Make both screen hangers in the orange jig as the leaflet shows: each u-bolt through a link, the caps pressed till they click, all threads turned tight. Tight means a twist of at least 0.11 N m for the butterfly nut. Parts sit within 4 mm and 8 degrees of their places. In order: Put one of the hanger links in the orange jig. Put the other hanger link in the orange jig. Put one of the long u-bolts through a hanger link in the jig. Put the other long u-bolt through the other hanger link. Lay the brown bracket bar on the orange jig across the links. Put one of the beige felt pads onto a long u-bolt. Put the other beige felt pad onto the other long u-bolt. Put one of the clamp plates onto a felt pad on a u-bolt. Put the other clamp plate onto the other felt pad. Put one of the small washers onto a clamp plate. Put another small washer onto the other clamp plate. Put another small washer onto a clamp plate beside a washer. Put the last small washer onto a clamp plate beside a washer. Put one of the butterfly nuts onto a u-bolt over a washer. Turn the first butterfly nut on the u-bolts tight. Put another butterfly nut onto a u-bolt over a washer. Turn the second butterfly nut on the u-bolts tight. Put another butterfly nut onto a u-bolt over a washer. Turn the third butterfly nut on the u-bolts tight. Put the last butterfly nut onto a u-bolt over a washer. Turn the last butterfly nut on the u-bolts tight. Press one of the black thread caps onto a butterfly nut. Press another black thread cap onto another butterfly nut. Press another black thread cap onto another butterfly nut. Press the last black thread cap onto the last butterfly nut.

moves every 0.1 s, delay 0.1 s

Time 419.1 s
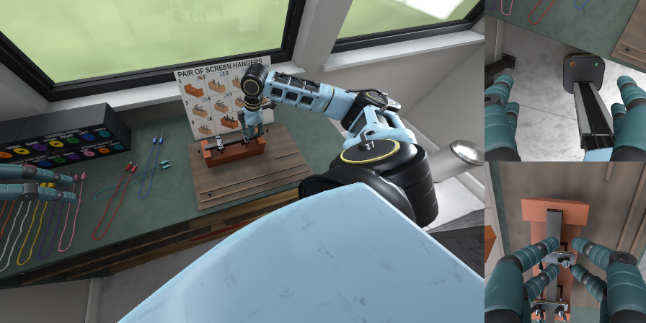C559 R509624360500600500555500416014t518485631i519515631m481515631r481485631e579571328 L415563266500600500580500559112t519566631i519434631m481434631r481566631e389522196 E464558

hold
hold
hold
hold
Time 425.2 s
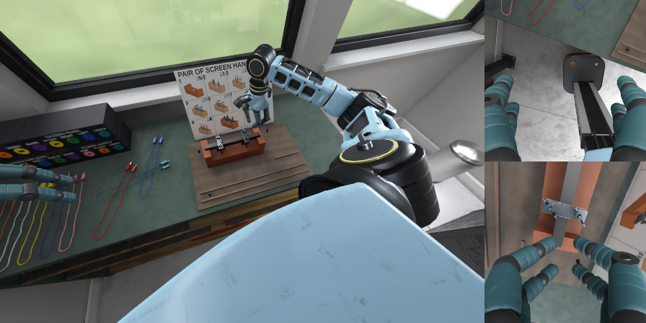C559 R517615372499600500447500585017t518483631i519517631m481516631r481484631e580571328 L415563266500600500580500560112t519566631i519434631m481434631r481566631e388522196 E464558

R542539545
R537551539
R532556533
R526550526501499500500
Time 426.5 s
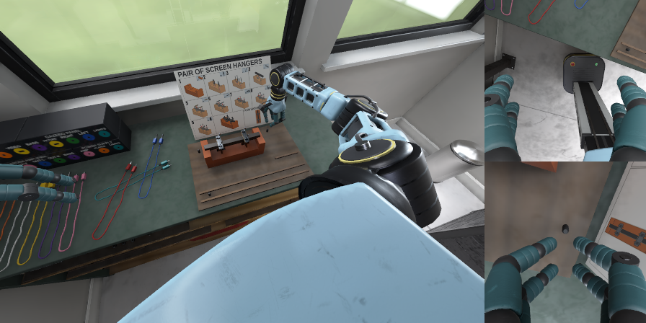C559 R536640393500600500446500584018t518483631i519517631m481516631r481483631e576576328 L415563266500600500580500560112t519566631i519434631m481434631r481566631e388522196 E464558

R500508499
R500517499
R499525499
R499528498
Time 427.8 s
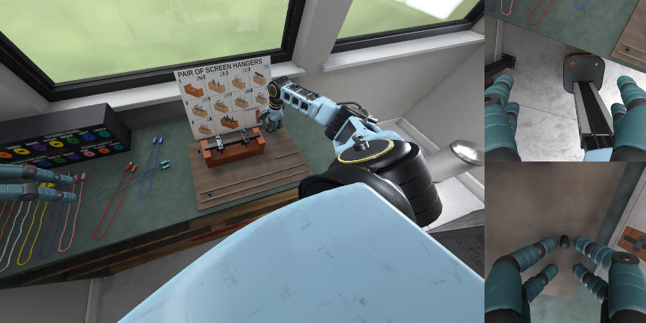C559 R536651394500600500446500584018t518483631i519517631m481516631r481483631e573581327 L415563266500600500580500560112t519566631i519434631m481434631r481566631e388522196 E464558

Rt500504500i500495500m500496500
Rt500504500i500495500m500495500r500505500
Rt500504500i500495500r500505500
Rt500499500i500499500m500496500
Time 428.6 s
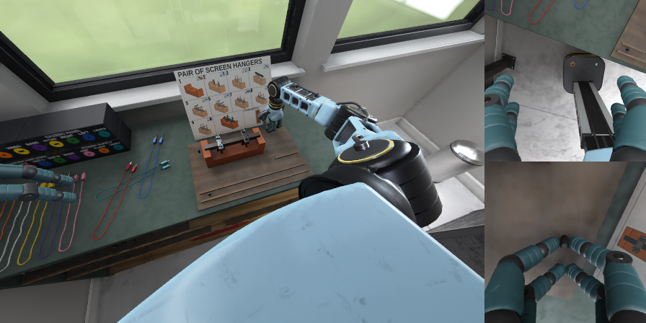C559 R536651394500600500446500584009t518487631i519512631m481508631r481494631e573581327 L415563266500600500580500560112t519566631i519434631m481434631r481566631e388522196 E464558

Rt500510496i500484493m500488493r500512493
Rt500513494i500479490m500482489r500518489
hold
Rt500512495i500481491m500483491
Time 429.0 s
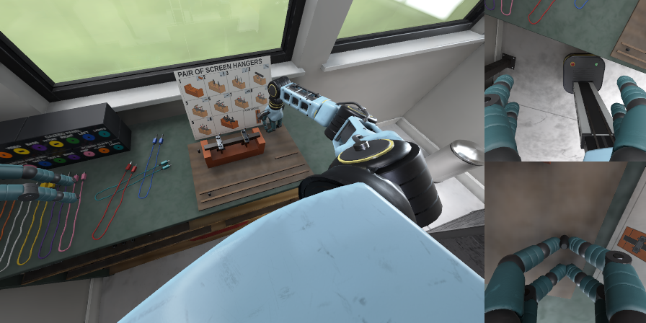C559 R536651393500600500446500584005t518489630i519510631m481506630r481495630e573581327 L415563266500600500580500559112t519566631i519434631m481434631r481566631e388522196 E464558

hold
hold
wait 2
R500493498
R500485498
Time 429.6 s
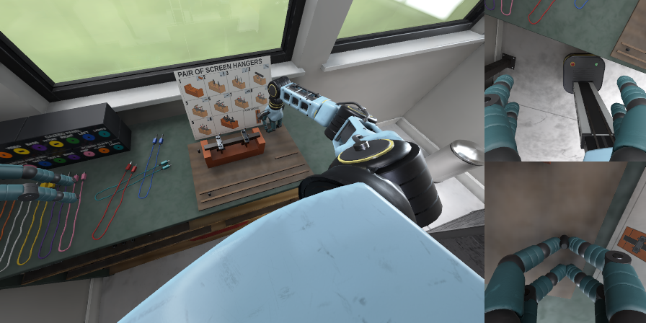C559 R536651393500600500446500584005t518489630i519509631m481506630r481495630e573581327 L415563266500600500580500560112t519566631i519434631m481434631r481566631e388522196 E464558

R497472496500498500500
R494460494500496500500
R487447490500493500500
R482438486500490500500
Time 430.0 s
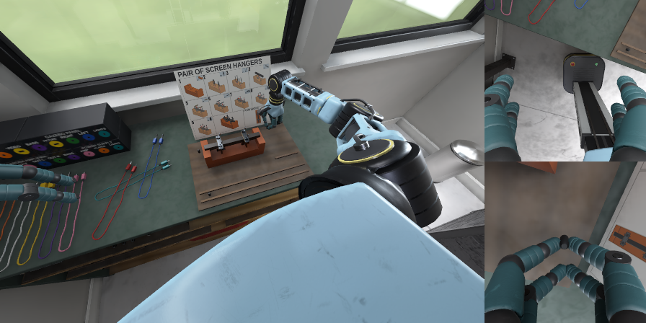C559 R535641392500600500443500582005t518489630i519509631m481506630r481495630e576577328 L415563266500600500580500560112t519566631i519434631m481434631r481566631e388522196 E464558

R477434483500487500500
R473434480500485500500e501482507
R464444475500480500500
R455457469499475500500
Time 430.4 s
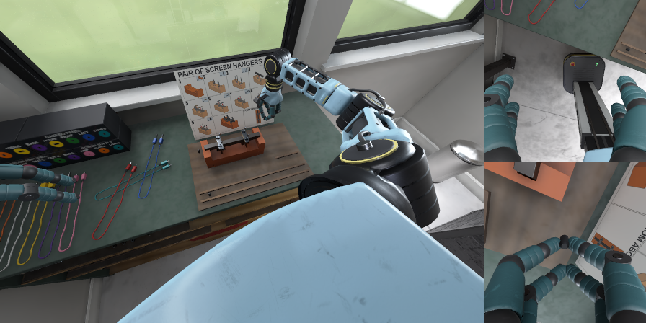C559 R527621387500600501431499573005t518489630i519509631m481506630r481495630e577572329 L415563266500600500580500559112t519566631i519434631m481434631r481566631e388522196 E464558

R448474464499471500500
R445486462499469500500
R452494467500473500500
R462497474500479500500
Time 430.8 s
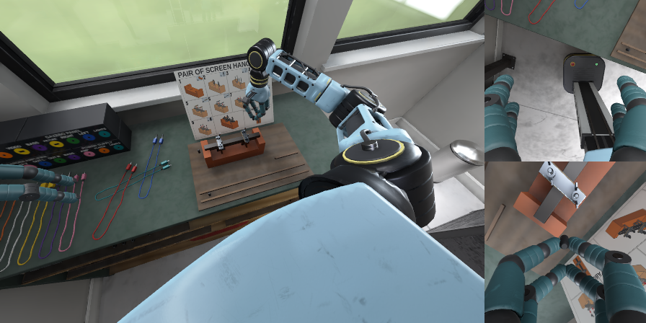C559 R511615376500600501412500548005t518489630i519509631m481506630r481495630e572573331 L415563266500600500580500560112t519566631i519434631m481434631r481566631e389522196 E464558

R477499483500487500500
hold
hold
R499500498
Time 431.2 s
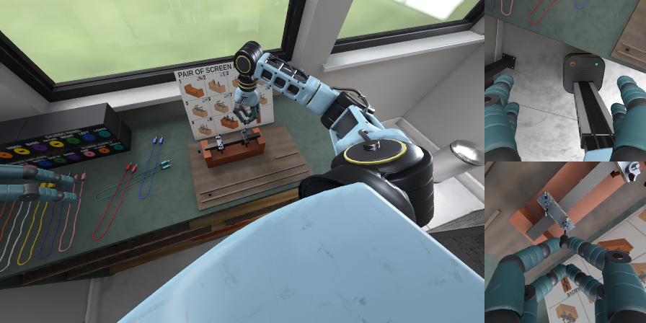C559 R505615372500600501407500538005t518489630i519509631m481506630r481495630e569575332 L415563266500600500580500559112t519566631i519434631m481434631r481566631e389522196 E464558

hold
hold
R499508497499500500500
R498516496499500501500
R498520496
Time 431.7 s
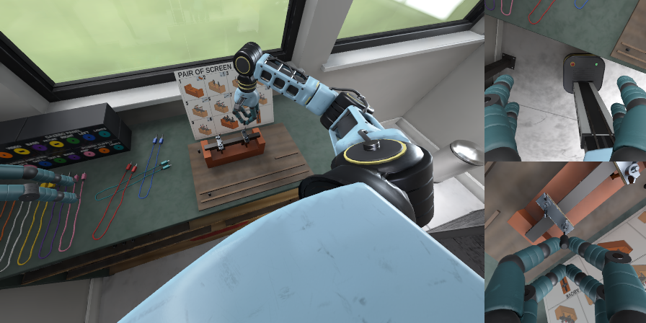C559 R504617372500600500407500538005t518489630i519509631m481506630r481495630e569575332 L415563266500600500580500560112t519566631i519434631m481434631r481566631e389522196 E464558

R499518498
R500515498
R500511499
hold
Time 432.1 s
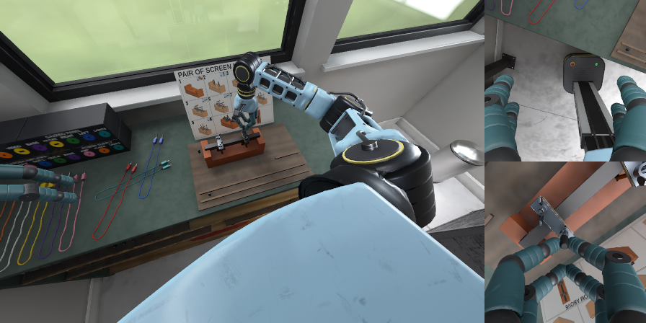C559 R504622372499600500407499538005t518489630i519509631m481506630r481495630e569577331 L415563266500600500580500560112t519566631i519434631m481434631r481566631e389522196 E464558

R501503499
hold
hold
hold
hold
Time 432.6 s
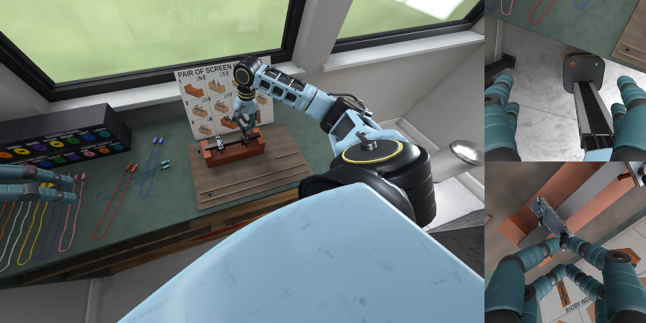C559 R504623372499600500407499538005t518489630i519509631m481506630r481495630e569577331 L415563266500600500580500560112t519566631i519434631m481434631r481566631e389522196 E464558

hold
R500501498t500515493i500475486m500478487r500521487
R500503498t500516493i500474485m500477486r500523486
R500505497
R500507498
R501509498
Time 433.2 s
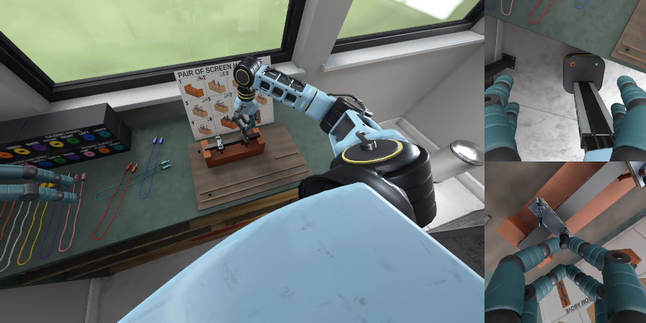C559 R504624371499600500407499538004t518489630i519509631m481506630r481496630e569577331 L415563266500600500580500560112t519566631i519434631m481434631r481566631e389522196 E464558

R501511499
hold
hold
hold
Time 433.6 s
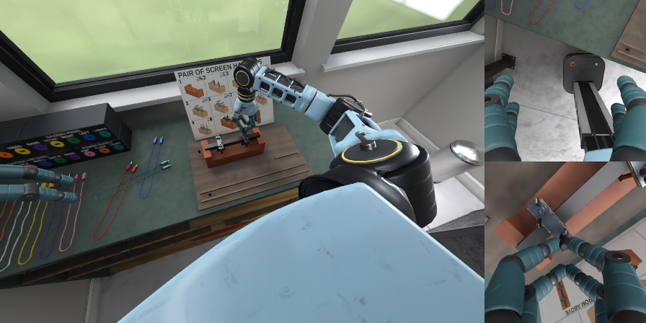C559 R504625372498600500408499538004t518489630i519509630m481506630r481496630e569578331 L415563266500600500580500560112t519566631i519434631m481434631r481566631e389522196 E464558

R501509499501499499500
hold
hold
R501506498t500512495i500480490m500482490r500518490
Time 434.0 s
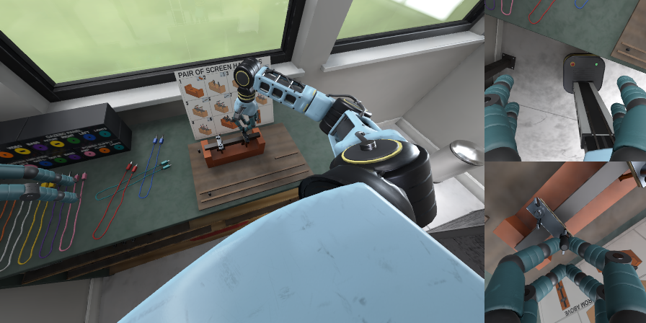C559 R504625372499600500407499537004t518489630i519509630m481506630r481496630e569578331 L415563267500600500580500560112t519566631i519434631m481434631r481566631e389522197 E464558

R501503498t500504498i500493497m500494497r500506497
R501501498t500499500i500501500m500501500r500499500
R501499499t500497500i500503500m500503500r500497500
R501496499t500495501i500504500m500505500r500495500
R501493499t500496500
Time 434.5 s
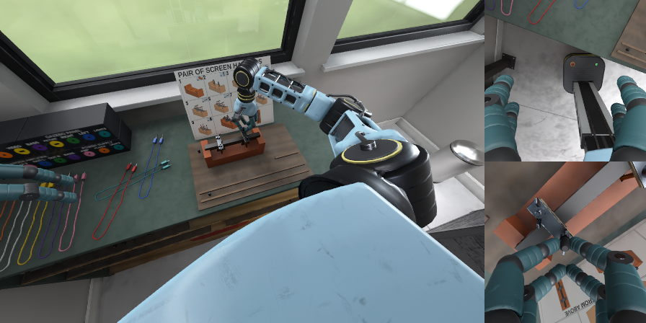C559 R504625371499600500407499537009t518487630i519512631m481508630r481493630e569578331 L415563266500600500580500559112t519566631i519434631m481434631r481566631e389522196 E464558

R501493498i500503500m500504500r500496500
Rm500505500r500493500
Rt500500501i500502501m500505501
Ri500502501r500495501
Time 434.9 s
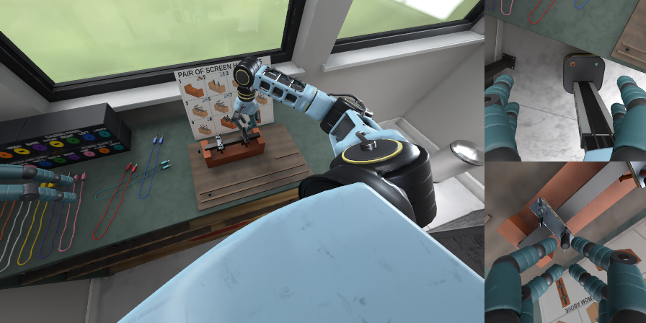C559 R504623371499600500407499537015t518484630i519515630m481512630r481489630e569577331 L415563266500600500580500559112t519566631i519434631m481434631r481566631e389522196 E464558

Rt501500501r500497501
Ri500501500m500502500
R500498499t500499500
R500493499m500501500r500499500
R499486500
